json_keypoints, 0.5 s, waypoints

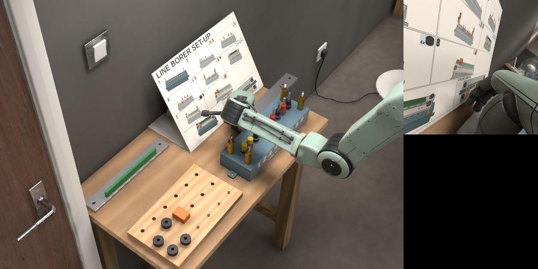R 637 -224 31, 6 -22 -97, 24 -94 23, 57, tips 19 18 149, 31 94 150, 8 94 150, -13 48 79. Base. Camera 71 1035 1426, 33 -59 -73, -87 -49 0
{"arm": {"points": [629.7, -197.9, 148.0, 627.2, -188.1, 22.3, 646.0, -260.8, 40.0], "thumb": [19.1, 18.1, 148.7], "index": [30.6, 94.2, 149.7], "middle": [7.9, 94.4, 149.8], "ring": [-13.4, 48.2, 79.5]}, "base": [0.0, 0.0, 0.000]}

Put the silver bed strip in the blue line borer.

{"arm": {"points": [622.4, -228.6, 147.9, 620.6, -221.1, 22.5, 638.7, -290.9, 40.0], "thumb": [18.3, 21.6, 148.7], "index": [30.6, 94.3, 149.7], "middle": [7.8, 94.4, 149.8], "ring": [-13.4, 48.2, 79.6]}}
